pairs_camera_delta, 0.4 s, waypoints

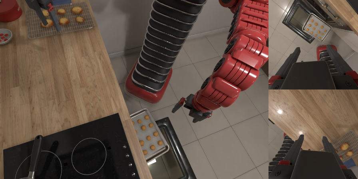R -347 -270 641, -9 43 90, -90 -42 11, 56. L 204 104 618, -10 43 90, -90 -42 11, 80. Camera 1382, 9 -43 -90

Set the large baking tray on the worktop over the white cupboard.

R: position x=+8 y=+162 z=+12 rotation rx=-16.0 ry=-2.2 rz=+17.2 grip=-22 | L: position x=+62 y=+56 z=+6 rotation rx=-5.2 ry=-5.3 rz=+17.0 grip=-40
